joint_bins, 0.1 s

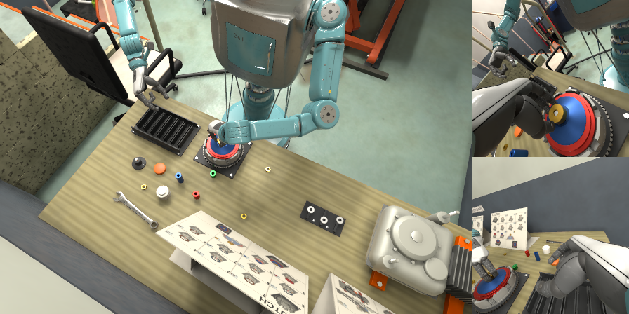R joints 56 76 -65 121 76 -20 60, 478 -194 175, 0 79 -62, 100 0 0, 28, tips 15 17 124, 15 76 125, 6 43 74. L joints 65 24 -57 85 88 -82 -58, 480 54 99, 1 -1 -100, 30 95 -1, 17, tips 2 -32 121, 26 -67 126, 5 -62 124. Torso joints 262. Base. Camera 897 344 977, -39 -21 -90, -47 88 -1

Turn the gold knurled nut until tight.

128 127 128 127 127 127 128 74 128 128 128 128 128 128 128 128 128 128 128 128 127 128 128 127 0 129 130 130 128 129 127 128 128 128 128 128 128 128
